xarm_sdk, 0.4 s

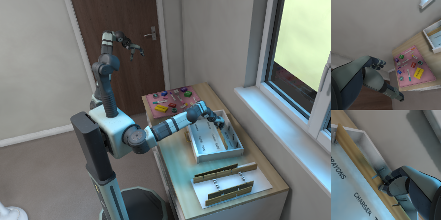R 679 -218 823, 3 0 -100, 92 -39 3, 0, tips 13 34 104, 18 47 105, 3 45 105, -11 42 102. L 464 328 1251, 0 0 -100, -100 0 0, 81, tips 13 10 103, 18 -89 104, 3 -89 105, -11 -90 102. Base. Camera -380 -1086 2025, 47 64 -60, 76 -64 -9
right.set_servo_cartesian([678.8, -218.0, 823.3, 178.5, -0.9, 67.1])
right.set_gripper_position(0)
right.move_thumb(12.9, 33.6, 104.4)
right.move_index(17.8, 46.6, 105.2)
right.move_middle(3.3, 44.9, 104.7)
right.move_ring(-10.7, 42.3, 102.3)
left.set_servo_cartesian([463.9, 327.8, 1251.2, 179.9, 0.0, -90.0])
left.set_gripper_position(850)
left.move_thumb(12.6, 10.3, 103.3)
left.move_index(17.7, -89.0, 104.3)
left.move_middle(3.4, -89.5, 105.3)
left.move_ring(-10.5, -90.1, 102.1)
base.move(0.0, 0.0, 0.0)

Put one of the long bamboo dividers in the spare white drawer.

right.set_servo_cartesian([678.8, -218.1, 795.2, 178.4, -0.9, 67.1])
right.move_thumb(13.9, 59.6, 91.4)
right.move_index(16.7, 29.4, 97.2)
right.move_middle(4.1, 39.1, 101.8)
right.move_ring(-9.5, 38.4, 100.3)
left.set_servo_cartesian([463.9, 327.5, 1251.2, 180.0, 0.0, -90.0])
base.move(0.1, 0.0, 0.0)
